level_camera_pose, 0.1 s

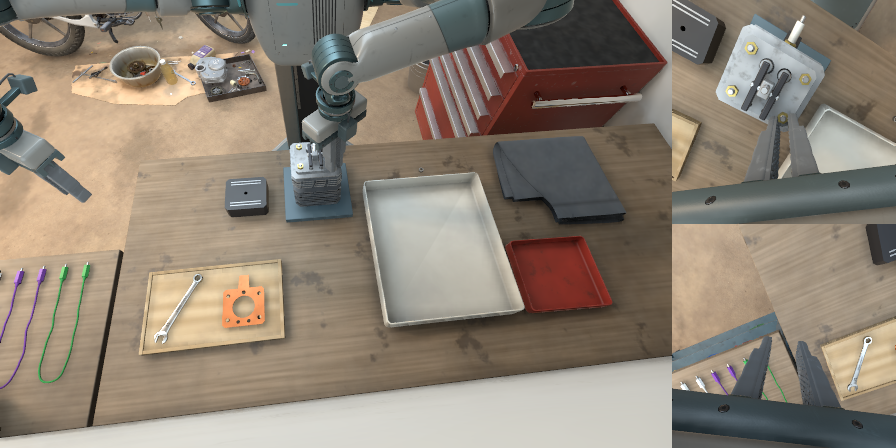R -514 586 355, 0 100 0, 91 0 -41, 33. L 8 628 462, 0 100 0, 73 0 69, 12. Base. Camera 813, 2 90 44, 100 -2 0
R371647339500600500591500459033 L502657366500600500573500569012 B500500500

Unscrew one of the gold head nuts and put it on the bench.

L503657367500600500522500598000
